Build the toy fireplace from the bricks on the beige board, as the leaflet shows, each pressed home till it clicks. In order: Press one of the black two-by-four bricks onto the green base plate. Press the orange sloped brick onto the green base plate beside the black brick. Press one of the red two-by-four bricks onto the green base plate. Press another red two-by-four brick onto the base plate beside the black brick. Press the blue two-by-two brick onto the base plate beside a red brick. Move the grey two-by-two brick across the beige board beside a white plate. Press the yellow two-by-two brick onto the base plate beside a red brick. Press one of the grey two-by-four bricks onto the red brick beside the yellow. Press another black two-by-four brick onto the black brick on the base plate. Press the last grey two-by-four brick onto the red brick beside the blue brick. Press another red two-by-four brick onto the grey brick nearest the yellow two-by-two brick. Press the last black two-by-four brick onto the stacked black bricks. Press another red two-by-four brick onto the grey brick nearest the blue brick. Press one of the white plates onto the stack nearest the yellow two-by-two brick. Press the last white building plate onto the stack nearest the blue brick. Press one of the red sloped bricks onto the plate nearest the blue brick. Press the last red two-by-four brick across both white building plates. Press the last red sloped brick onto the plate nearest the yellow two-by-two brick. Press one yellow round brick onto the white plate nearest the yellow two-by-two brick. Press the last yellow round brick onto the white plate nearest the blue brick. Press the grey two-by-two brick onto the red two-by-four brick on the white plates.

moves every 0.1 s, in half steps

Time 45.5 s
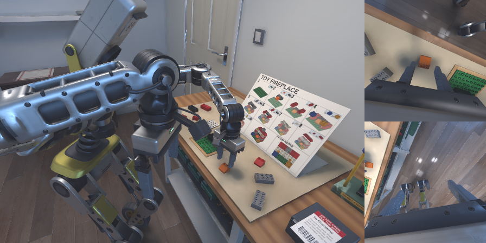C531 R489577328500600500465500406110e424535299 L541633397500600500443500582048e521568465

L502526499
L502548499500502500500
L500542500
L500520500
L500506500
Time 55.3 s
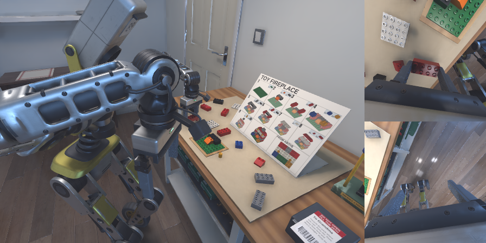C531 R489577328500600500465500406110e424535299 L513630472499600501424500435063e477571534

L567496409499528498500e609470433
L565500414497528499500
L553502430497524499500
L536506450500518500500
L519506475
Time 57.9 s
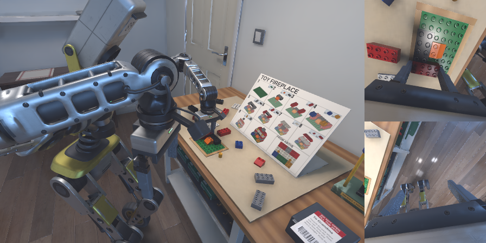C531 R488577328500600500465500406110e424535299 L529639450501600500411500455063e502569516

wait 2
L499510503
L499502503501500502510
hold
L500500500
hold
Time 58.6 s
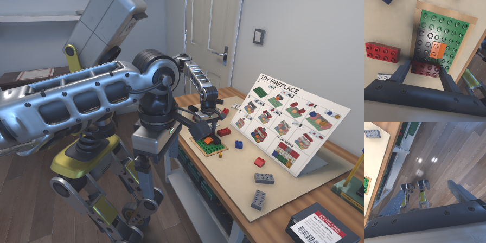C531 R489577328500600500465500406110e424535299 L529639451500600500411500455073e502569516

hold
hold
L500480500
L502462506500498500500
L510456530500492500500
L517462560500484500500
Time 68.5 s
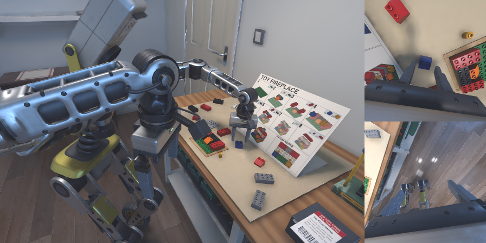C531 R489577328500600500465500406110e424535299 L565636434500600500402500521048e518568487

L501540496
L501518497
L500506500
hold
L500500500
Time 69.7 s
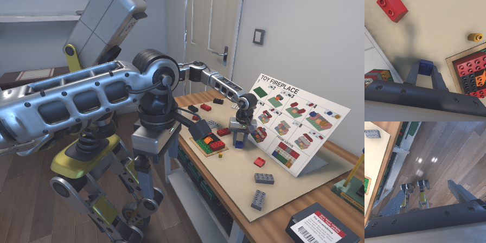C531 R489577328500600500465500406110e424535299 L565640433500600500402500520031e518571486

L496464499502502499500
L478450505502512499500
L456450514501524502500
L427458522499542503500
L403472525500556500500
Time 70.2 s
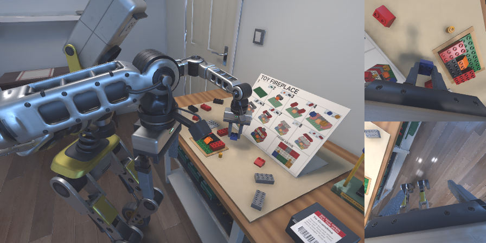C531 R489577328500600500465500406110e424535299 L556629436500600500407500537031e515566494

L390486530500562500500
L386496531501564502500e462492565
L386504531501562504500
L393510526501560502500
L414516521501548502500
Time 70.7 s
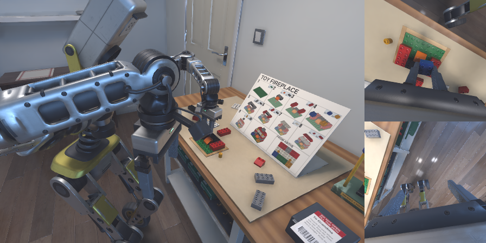C531 R489577328500600500465500406110e424535299 L527628443501600500442500582031e505565512

L440518515501534502500
L467514509501518502500
L488510502
hold
hold
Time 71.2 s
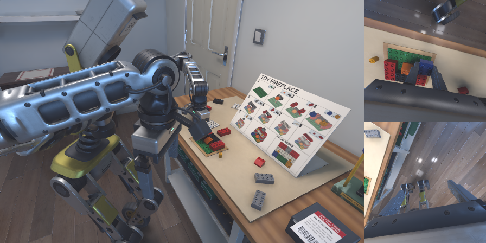C531 R489577328500600500465500406110e424535299 L518631445500600500456500590031e502567515

hold
L498518501
L498536501
L501536504
L504524505
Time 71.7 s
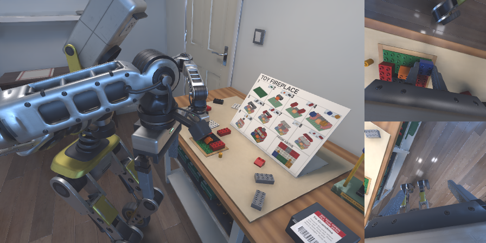C531 R489577328500600500465500406110e424535299 L518637446500600501456500590031e502569515

L506514498
L505506490
L499506498
L494504508
L496512506
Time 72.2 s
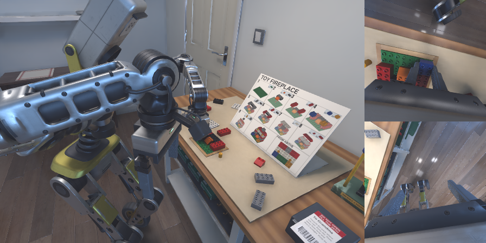C531 R489577328500600500465500406110e424535299 L518638446501600500456500590031e502569515

L498520501
hold
hold
hold
L498508501
L498502501501500502510
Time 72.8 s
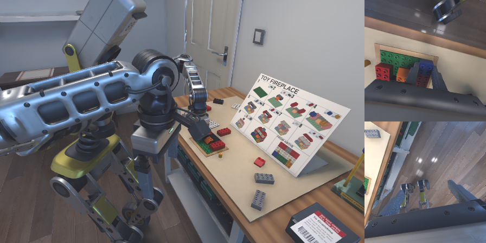C531 R489577328500600500465500406110e424535299 L518639446501600500456500590031e503570515

L498500501
hold
hold
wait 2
L500480500
L503460501500498500500
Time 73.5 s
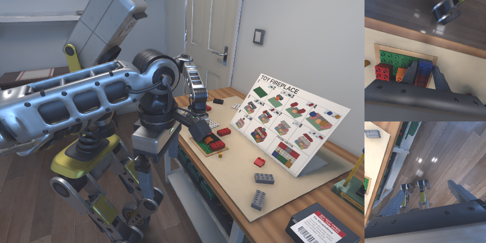C531 R489577328500600500465500406110e424535299 L518638446500600501456499590041e503569515

L514444512498484501500
L526436527500466500500e478476524
L538426546500446500500
L542416558500430500515
L534412567500418500500
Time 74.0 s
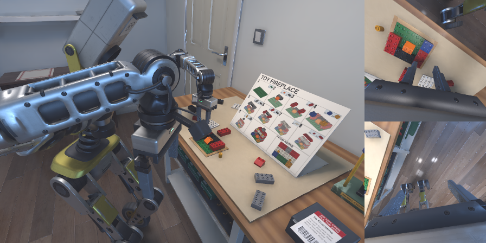C531 R489577328500600500465500406110e424535299 L526619455500600500426500567041e496565521

L523410570500414500500
L505410572502410499500
L487412571503410501500
L470416571501410502500
L460422565500418500500
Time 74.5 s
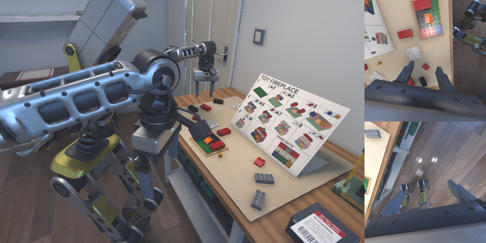C531 R489577328500600500465500406110e424535299 L525595474500600499400500490056e485564529

L466450543502444499500
L481478519503472501500
L490490508503488501500e490494503
Re501496502 L490490509502490499500e489490506
L490490509500490500500e485490505
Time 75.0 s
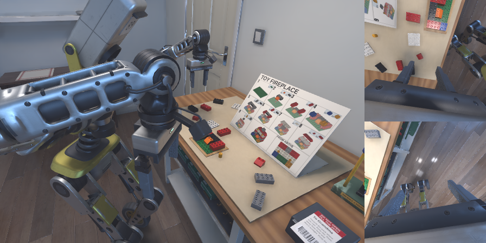C531 R489577328500600500465500406110e424534299 L520587481500600500408500461056e480564532

Re501498502 L490492508500490500500e487490504
L492492507500490500500e489492504
L492490507500490500500e490494503
L494492506501492502500e492492502
Le496494501
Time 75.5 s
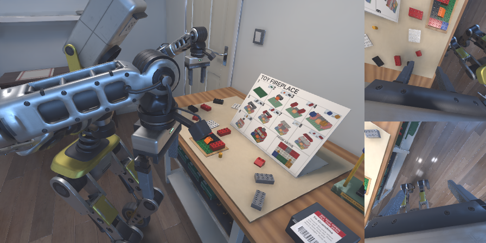C531 R489577328500600500465500406110e424534299 L517585482500600500412500453056e477562533

hold
hold
hold
B501500499
B507500491
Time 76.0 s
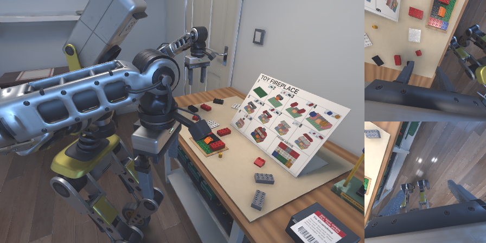C531 R489577328500600500465500406110e424534299 L518585482500600500412500453056e477562533

B516500478
L503500497500500500500 B527499464
R501502497 B536498451
B544498441
L501500497 B549497433
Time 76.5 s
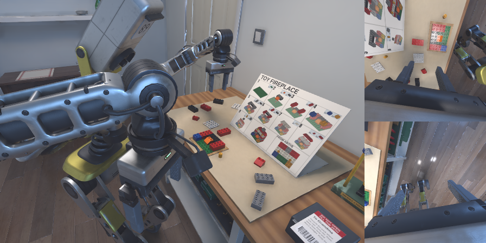C531 R488577309500600500449500414110e420534292 L543584456500600500405500468056e507562516

B553497428
R499500498 B554496426
L499500498 B554496426
B551496429
B547497435
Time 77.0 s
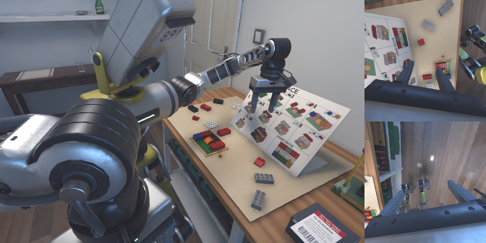C531 R483577282500600500430500429110e411534282 L572585411500600500400500492056e556561474

B541498444
B533499455
B523499468
L499500504 B513499481
R501500502 B503500492
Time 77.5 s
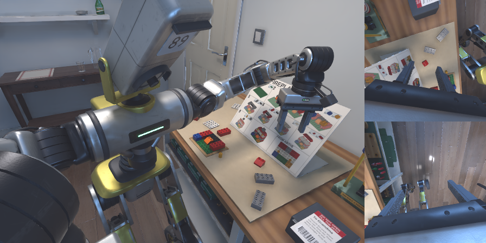C531 R475577267500600500420500441110e405534277 L583585380500600501400500508056e577561445

L499500504 B491501493
B479501485
B467501474
R496498501 B457501465
L497498499 B449502458
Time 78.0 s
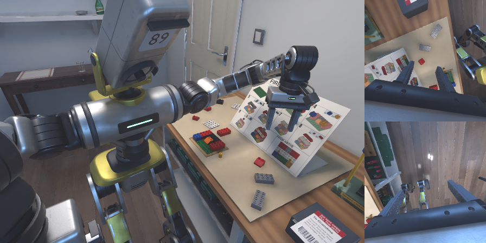C531 R457577279500600500415500448110e391534292 L574585383500600500401500516056e574562448

R499498503 B442502453
B437503450
B435503448
B435503447
R500500500 B437503449
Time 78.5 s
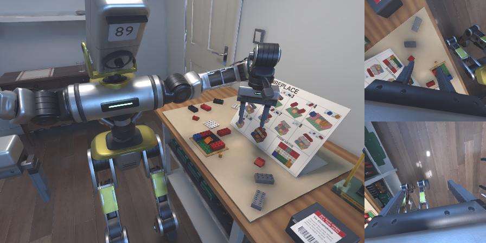C531 R419577312500600500406500465110e357534336 L554584391500600500406500535056e567561454

B442503453
B449502459
B458502466
B468501474
B479500483
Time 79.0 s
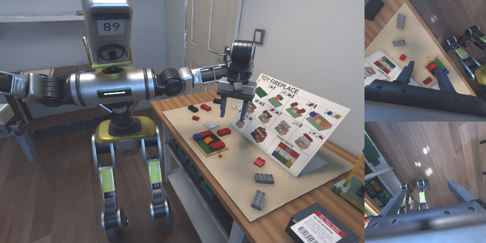C531 R398577338500600500403500477110e338534374 L542584399500600500412500547056e562561460

R503502497 L502502499
B499500505
B501500518
B500500532
R501498502 B500500545
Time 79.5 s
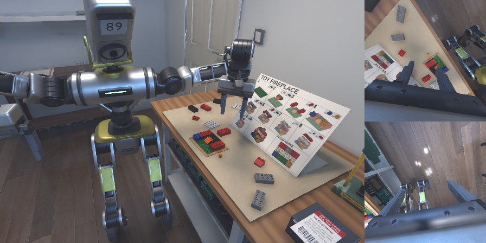C531 R404577337500600500404500472110e340534372 L544585407500600500409500541056e561562467

L502500499 B499500556
R504500499 B499500564
B500500570
B500500574
B500500575
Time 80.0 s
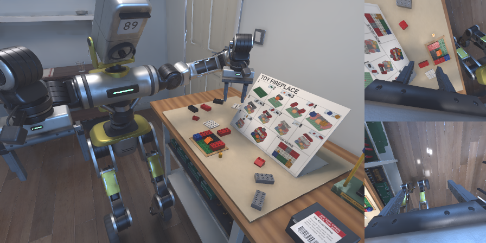C531 R434577333500600500414500448110e362534352 L552585437500600500401500517056e553562498

B500500572
B500500567
B500500560
B500500550
B500500538
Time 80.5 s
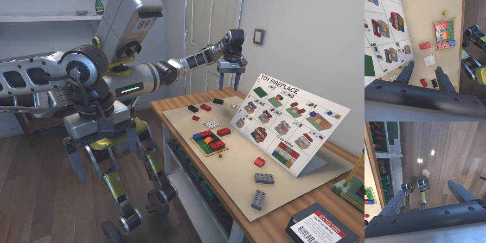C531 R460577337500600500428500430110e387534339 L552585464500600500400500495056e538562525

B500500524
R497500499 B500500511
hold
hold
hold
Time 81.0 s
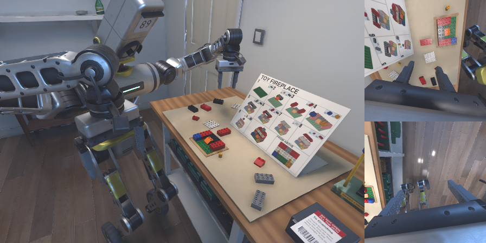C531 R463577338500600500430500428110e392534337 L551585468500600500400500492056e535562530

hold
L508536504500496500500
L518572509500494500500
L529592531496490499500e480588523
L535592556491488499500e455602538
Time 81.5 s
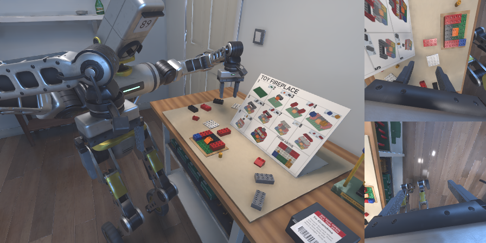C531 R463577338500600500430500428110e392534337 L556600472500600498401500486056e533573533

L539578586485484499500e426600551
L540558603480482496500e408578555
L543544612479480494500e405548552
L547538613479482492500e412518545
L565536603476482491500e433496534
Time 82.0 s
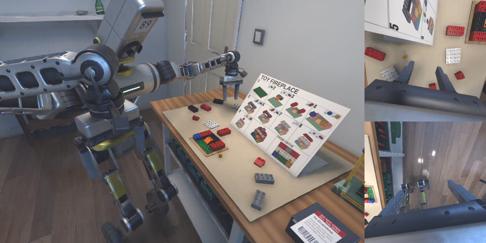C531 R463577338500600500430500428110e392535337 L567614500506598479405499470056e510590546

L583532589474482490500e467496515
L606528567470482486500e503504497
L620526545465482484500e531504486
L632524524465482482500e550496478
L634522505466484479500e566486470
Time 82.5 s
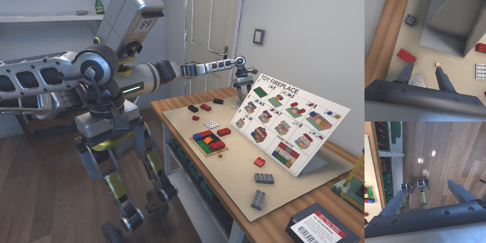C531 R463577338500600500430500428110e392535337 L597622514522586454411499455056e512589545

L623522477471490482500e570476464
L609522454479496486500e573454459
L590520439486498490500e571434458
L571516433489500491500e565424456
L557516429491502492500
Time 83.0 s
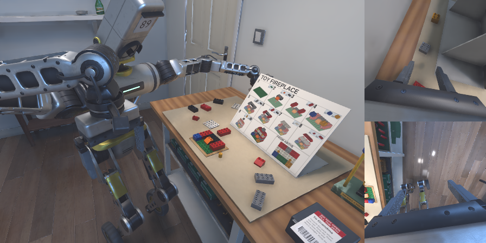C531 R463577338500600500430500428110e392534337 L620628501530575442412499453056e531576534

L553514430494502494500
Re500500500 L549512431494502496500e558478426
L533514447494502496500
L514516472
L506508492
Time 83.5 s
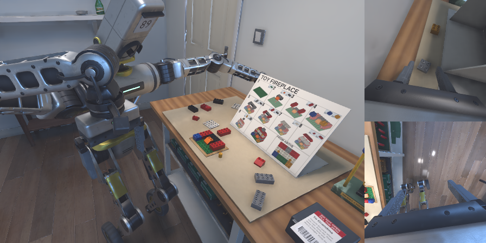C531 R463577338500600500430500428110e392534337 L628632489532572438411500454056e542570520

L501502497500500500500
hold
hold
L505522490
Re500500500 L510542480e516528472
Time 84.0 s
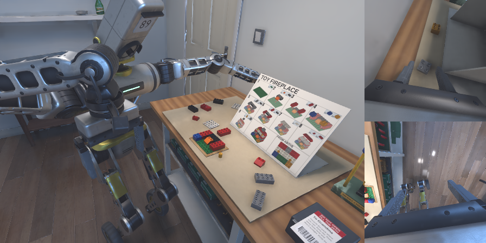C531 R463577338500600500430500428110e392534337 L629635487532572438411500454056e544571519

L509538482
L503520497
hold
hold
hold
L500500500500500500462
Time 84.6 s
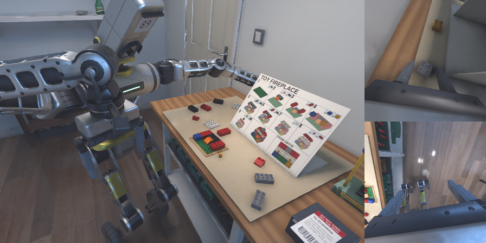C531 R463577338500600500430500428110e392534337 L630639486532572438411500454056e545574515

hold
hold
hold
hold
hold
L498480501
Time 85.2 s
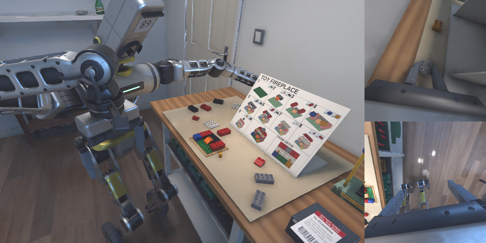C531 R463577338500600500430500428110e392534337 L630639486531572438411500454031e545574515

L497458503
L487440525500496500500
L475434546500494500500
L462428569500492500500
L453424581500490500500
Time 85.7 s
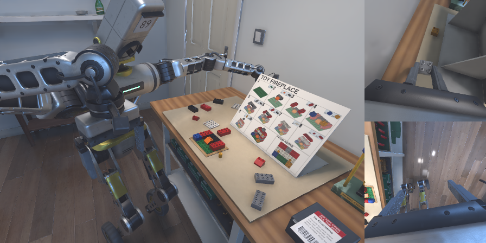C531 R463577338500600500430500428110e392534337 L624621497535572440413500450031e535571530

L444432594500488500500e421536574
L440442599501486502500e422530559
L435452605501484502500e426520551
L435456603498484501500e428520542
L433458606500484500500e431518535
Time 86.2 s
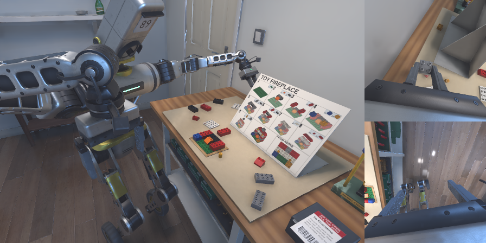C531 R463577338500600500430500428110e392534337 L607607524543572445422500438031e514579546

L435458605501486502500
L433460606501486502500
L434462601500486500500
L442466588500486500500e456498514
L455472569501490502500e475496508
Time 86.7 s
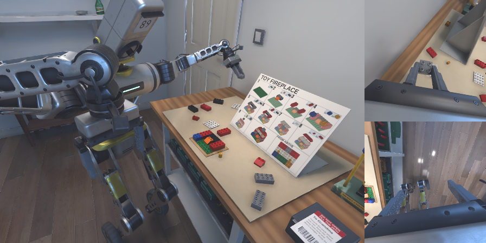C531 R463577338500600500430500428110e392534337 L590597550550572452431500428031e499580552

L477484539
L492496515500498500500
L500500500
hold
hold
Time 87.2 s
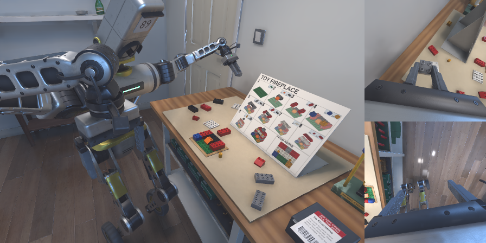C531 R463577338500600500430500428110e392534337 L588596553551572453432500427031e498580553

R500508500e500506500 L502506499e502506499
R500520500e500518500 L500518500e502518499
R500532500e500532500 L500532500e500530500
R500542500e500542500 L500544500e498540501
R500552500e499548498 L500554500e498546501
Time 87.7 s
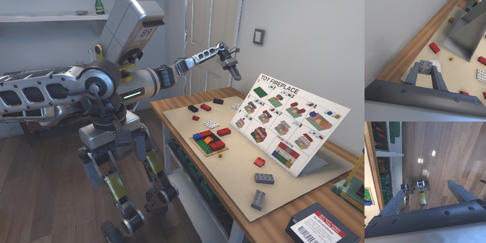C531 R463585338500600500430500428110e392540337 L588604553551572453432500427031e498586553

R500552500e499548498 L500552500e498546501
R500544500e500544500 L500544500e500544500
R500544500e500544500 L500544500e502544499
R500544500e500544500 L500542500e502542499
R500542500e500544500 L500542500e500542500
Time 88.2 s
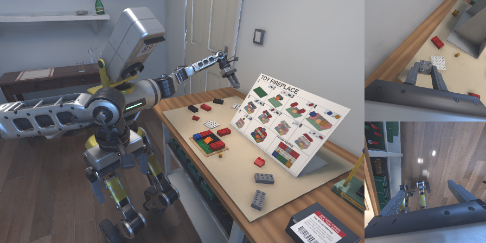C531 R463598338500600500430500428110e392553336 L588616554551572453432500427031e497598553

R500542500e500544500 L500542500e500544500
R500544500e500544500 L500544500e500544500
R500544500e500542500 L499544498e500544500
R500540500e500540500 L500540500e500540500
R500538500e500540500 L500538500e502538499
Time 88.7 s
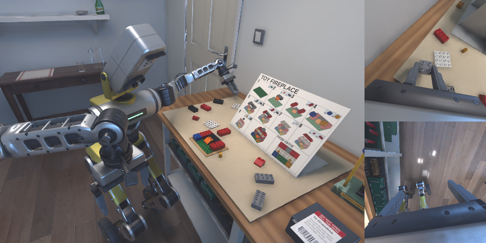C531 R463609338500600500430500428110e392564336 L588628553551572453432500427031e497610553

R500536500e501538502 L500536500e502538499
R500528500e501536504 L500528500e504536499
R500514500 L500514500e504520501
Le502508499
hold
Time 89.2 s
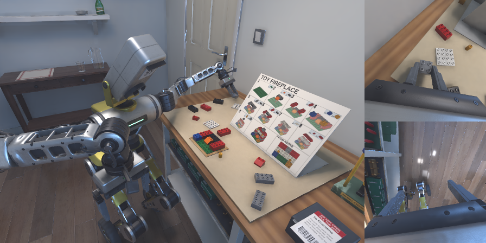C531 R463614338500600500430500428110e392571337 L589632553551572453432500427031e498617553

hold
hold
L500506500
L500524500
L500538500
